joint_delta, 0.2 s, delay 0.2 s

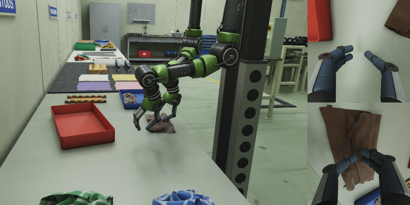R joints -51 -5 84 15 -89 53, 308 37 857, 38 -2 -93, 92 -6 38, 7, tips 0 -11 143, 12 13 145, -12 12 145. L joints 6 -2 84 13 -108 -2, 434 202 888, 27 -20 -94, -96 -16 -24, 27, tips 0 22 146, 12 -21 146, -12 -21 146. Torso joints 830. Base. Camera 638 1257 1316, -22 -93 -29, -98 21 4

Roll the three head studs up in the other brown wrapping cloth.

R516539466580410470508t500495503i500502502m500503502 L500500500500500500501t500500500i500499500m500499500 B500500500
